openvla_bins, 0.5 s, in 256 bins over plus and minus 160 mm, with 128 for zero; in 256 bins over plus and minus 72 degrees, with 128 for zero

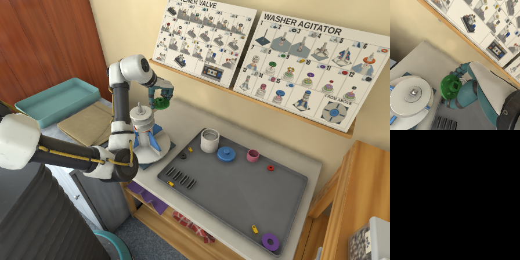R -142 -118 891, -4 73 69, 62 -52 59, 68, tips 14 4 125, 24 87 125, 7 88 125, -10 43 56, -22 42 51. Base. Camera 820, 3 -73 -68

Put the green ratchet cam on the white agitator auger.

62 115 123 128 130 130 142 129 127 128 128 128 128 128 128 128 128 128 128 128 128 128 128 128 128
